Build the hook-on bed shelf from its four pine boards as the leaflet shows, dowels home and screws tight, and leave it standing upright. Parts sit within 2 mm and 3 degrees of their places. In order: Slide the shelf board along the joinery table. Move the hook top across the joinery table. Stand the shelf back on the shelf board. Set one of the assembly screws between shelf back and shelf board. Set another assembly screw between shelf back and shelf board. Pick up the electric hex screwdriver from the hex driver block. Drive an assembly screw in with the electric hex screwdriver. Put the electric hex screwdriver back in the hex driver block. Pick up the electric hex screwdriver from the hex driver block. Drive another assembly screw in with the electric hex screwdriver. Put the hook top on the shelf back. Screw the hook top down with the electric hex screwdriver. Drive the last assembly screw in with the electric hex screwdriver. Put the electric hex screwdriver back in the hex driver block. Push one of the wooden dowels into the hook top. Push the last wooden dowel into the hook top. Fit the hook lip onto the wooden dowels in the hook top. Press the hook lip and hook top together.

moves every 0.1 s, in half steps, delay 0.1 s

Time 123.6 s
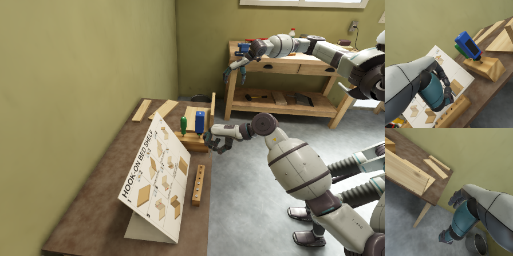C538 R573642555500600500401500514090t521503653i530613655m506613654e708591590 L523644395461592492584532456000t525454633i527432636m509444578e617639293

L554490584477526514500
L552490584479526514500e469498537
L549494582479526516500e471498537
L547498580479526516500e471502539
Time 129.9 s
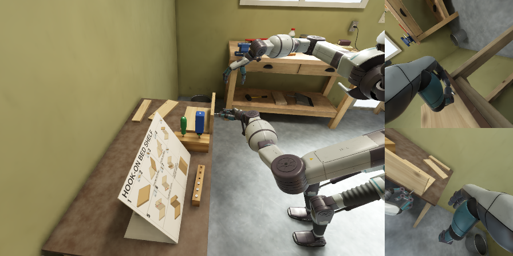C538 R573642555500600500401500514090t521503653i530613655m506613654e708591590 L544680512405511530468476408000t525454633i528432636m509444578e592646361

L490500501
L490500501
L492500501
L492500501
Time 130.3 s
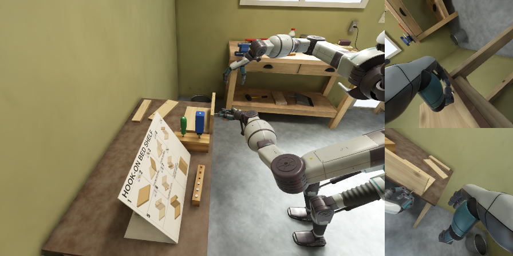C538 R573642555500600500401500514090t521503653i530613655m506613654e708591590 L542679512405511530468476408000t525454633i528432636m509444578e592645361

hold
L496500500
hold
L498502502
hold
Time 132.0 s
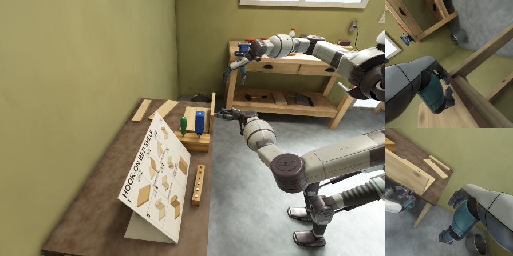C538 R573642555500600500401500514090t521503653i530613655m506613654e708591590 L541680512405511530468476408007t525462633i527424635m509445583e592645361

Lm500501506
Lt500499500m500501506
hold
hold
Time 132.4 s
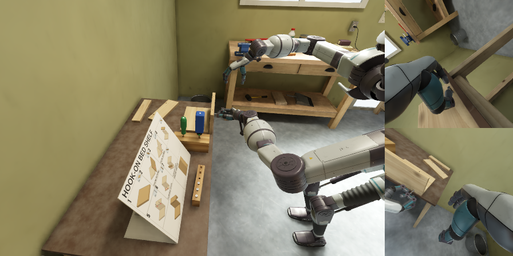C538 R573642555500600500401500514090t521503653i530613655m506613654e708591590 L541680512405511530468476408009t524463634i526421635m509446591e592645361

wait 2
L504500498
L508500497
L516500497
L526498496e500502496
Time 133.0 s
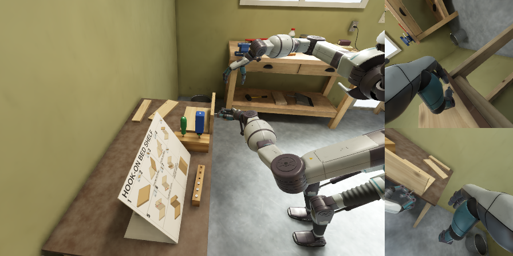C538 R573642555500600500401500514090t521503653i530613655m506613654e708591590 L542680512405511530468476408009t524463633i526421635m509446593e592645361

L549496488500498498500e503506488
L568490474501494494500e508510477
L554474447505488486500e504500459
L523454424506480477500
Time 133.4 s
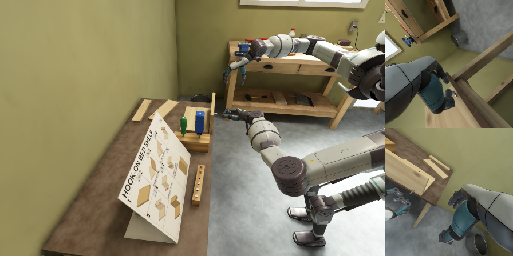C538 R573642555500600500401500514090t521503653i530613655m506613654e708591590 L552679509405513528469477408009t524462633i526421635m509446593e593647358

L498446410506476473500
L490446409505476471500
L486446407507476471500e496466436
L484448407507474471500e498464436
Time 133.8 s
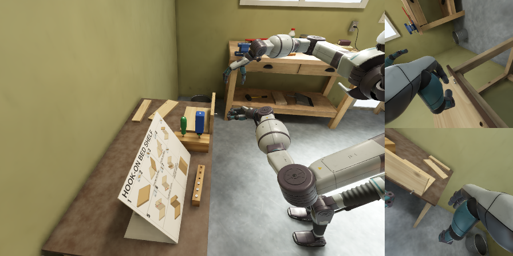C538 R573642555500600500401500514090t521503653i530613655m506613654e708591590 L555670491406529515480486403009t524462633i526421635m509446593e592643345

L482450407507474471500e500464436
L480452407510476473500
L478454406510474473500
L475458404510474473500
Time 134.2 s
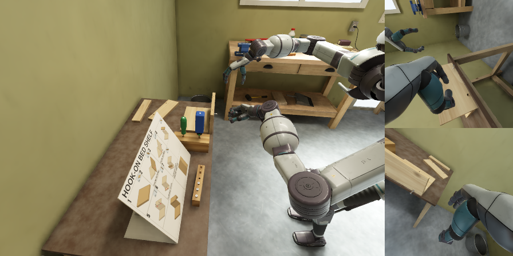C538 R573642555500600500401500514090t521503653i530613655m506613654e708591590 L551659468413549501496496400009t524462633i526421635m509446593e593634327

L473460404512474473500e516468430
L471464402514474473500e520466428
L467466403514474475500e524470428
L465470401514476475500e530474427
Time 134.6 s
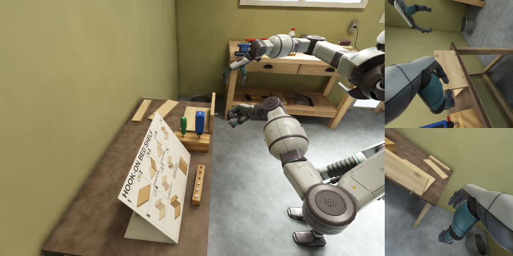C538 R573642555500600500401500514090t521503653i530613655m506613654e708591590 L547652450423564492512503401009t524462633i526421635m509446593e596629316

L463474401516476475500e534474427
L461480401516476476500e536476429
L457486399516476476500e540480430
L455490400518476478500e544480434
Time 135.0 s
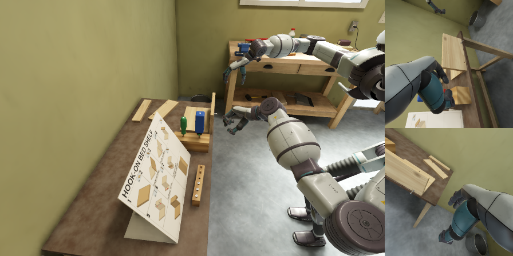C538 R573642555500600500401500514090t521503653i530613655m506613654e708591590 L540647426440579488532511406009t524462633i526421635m509446593e606623296

L453492400520476478500
L451498400520478480500
L447502400518478480500
L447506400519478482500
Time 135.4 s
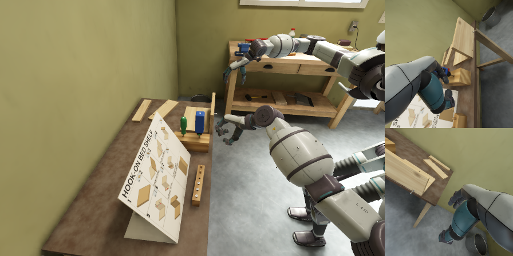C538 R573642555500600500401500514090t521503653i530613655m506613654e708591590 L532646407453588491548517414009t524462633i526421635m509446593e613621286

L445508402521478484500e542484454
L445512402521480484500
L445514402521480486500
L445518402523480486500
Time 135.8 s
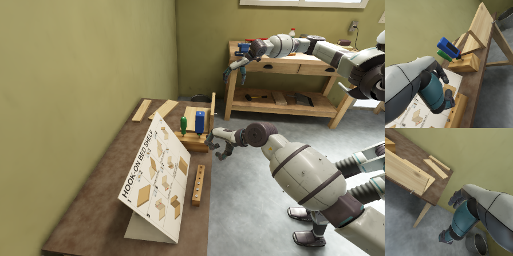C538 R573642555500600500401500514090t521503653i530613655m506613654e708591590 L519649384467594499564522427009t524462633i526421635m509446593e624618276

L443518405523482486500
L444522407521482488500
L451530420517484490500e517500486
L462542435513486493500e513504491
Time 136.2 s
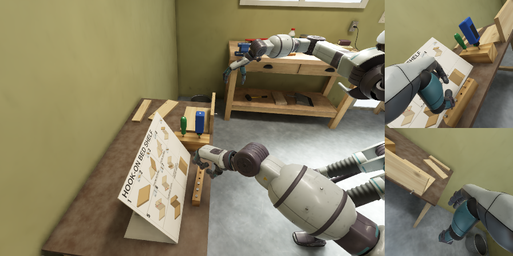C538 R573642555500600500401500514090t521503653i530613655m506613654e708591590 L508653365476596511576526440009t524462633i526421635m509446593e629618272

L477548462508492495500e508510497
L491548487
L498536500
L502522500
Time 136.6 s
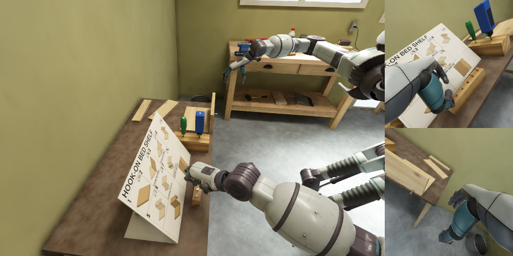C538 R573642555500600500401500514090t521503653i530613655m506613654e708591590 L504662358479597515579526445009t524462633i526421635m509446593e630619272

hold
L500502500
hold
hold
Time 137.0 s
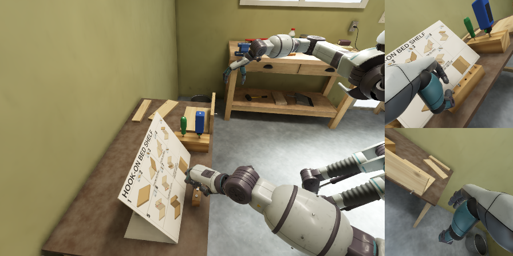C538 R573642555500600500401500514090t521503653i530613655m506613654e708591590 L504665358478597515579526445009t524462633i526421635m509446593e630620272

L500502500
L502506498
L502512498
L502516498
L502518498502500500500
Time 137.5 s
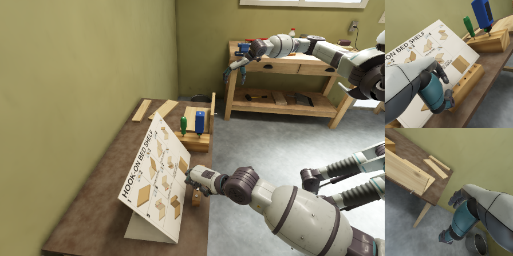C538 R573642555500600500401500514090t521503653i530613655m506613654e708591590 L504666358478596515579526445009t524462633i526421635m509446593e630621272

L502518498
L500516500
L500512500
L500506500
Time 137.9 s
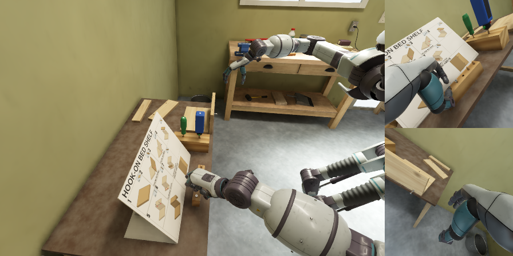C538 R573642555500600500401500514090t521503653i530613655m506613654e708591590 L505670358478596516579527445009t524462633i526421635m509446593e631622272

L500504500
hold
hold
Li500501500
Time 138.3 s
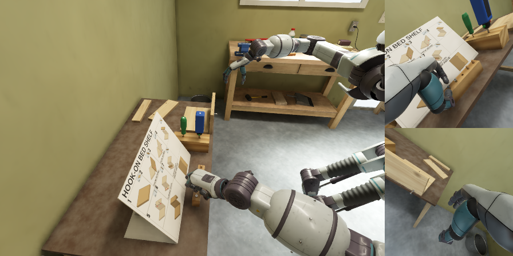C538 R573642555500600500401500514090t521503653i530613655m506613654e708591590 L505670358478596515579527445008t524462633i526421635m509446593e631622272

Lt500497501i500505500
Lt500496501
Li501505500
Lt500497500i501505500
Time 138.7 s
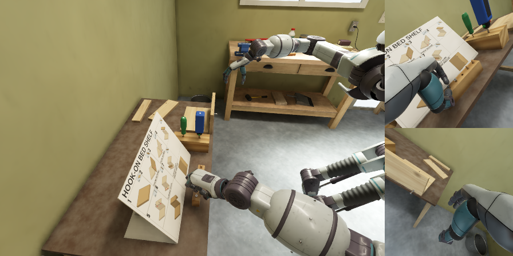C538 R573642555500600500401500514090t521503653i530613655m506613654e708591590 L505670358478596515579527445003t524459633i526425636m509446593e631622272

Lt500498500i501505500
Lt500497500i500505500
Lt500497500i500501500
Lt500496500
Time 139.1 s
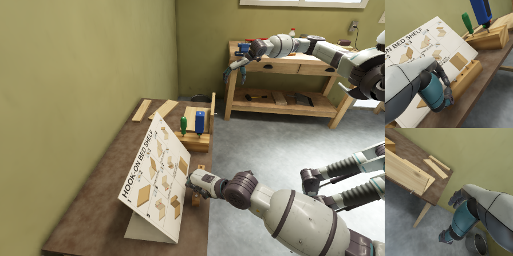C538 R573642555500600500401500514090t521503653i530613655m506613654e708591590 L505670358478596515579527445000t524456633i527430636m509446593e631622272

Lt500496500i500499500
Lt500500499i500503499
Lt501499499i501505498m500500497
Lm500501496
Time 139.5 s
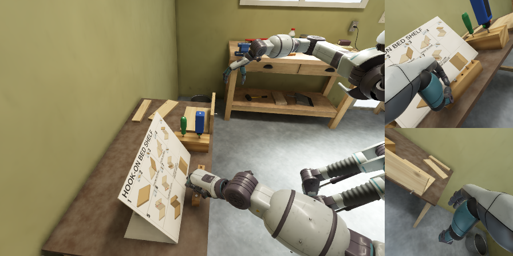C538 R573642555500600500401500514090t521503653i530613655m506613654e708591590 L505670358478596516579527445000t524454633i527429636m509446593e631622272

Li501505498
Lt500497499m500500496
Li500503499
hold
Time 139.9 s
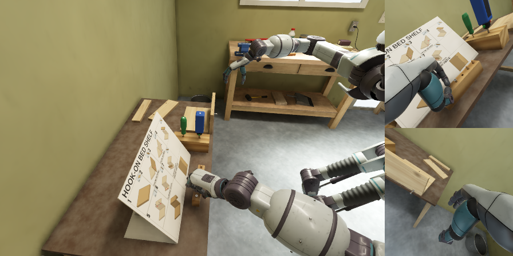C538 R573642555500600500401500514090t521503653i530613655m506613654e708591590 L505670358478596516579527445000t524455633i528432635m509446588e631622272

Lm500500499
hold
L500502500
L500500500
L500496498
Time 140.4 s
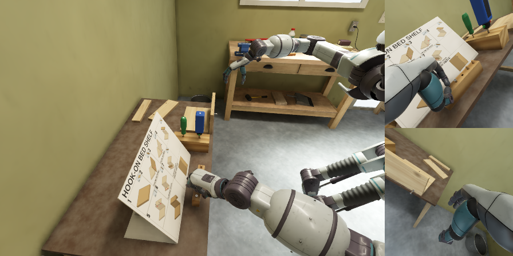C538 R573642555500600500401500514090t521503653i530613655m506613654e708591590 L505670358478596516579527445000t524454633i527431635m509446586e631622272

L500488498
L498480500t501498499m500499498
L498472500m500500497
L500470500m500500497
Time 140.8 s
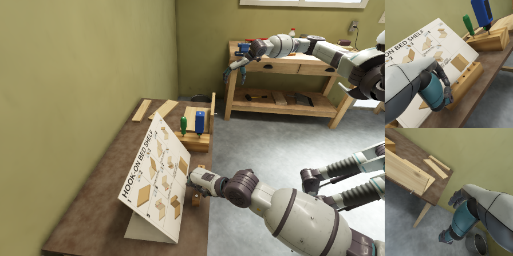C538 R573642555500600500401500514090t521503653i530613655m506613654e708591590 L504667358478596516579527445000t524453633i527432635m509445585e631622272

L500468500m500500498
L500468502
L500470502
L500474500
